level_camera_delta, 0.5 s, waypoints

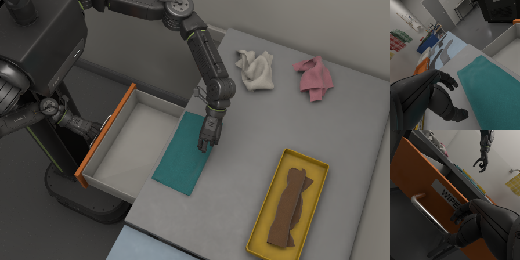R -400 1403 728, 26 96 -9, 91 -27 -30, 27, tips 13 19 105, 20 59 105, 5 60 105, -8 34 55, -18 32 50. L 28 1221 608, 0 100 0, 33 0 94, 50, tips 12 -8 105, 20 -70 106, 5 -71 105, -8 -34 55, -18 -33 50. Base. Camera 2172, -1 88 47, 100 1 0

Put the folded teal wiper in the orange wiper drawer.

R495419471502453508501t500500499i500500500m500501500l500500500 L500500500500500500501t500500500i500500500m500500500r500500500l500500500 B500500500
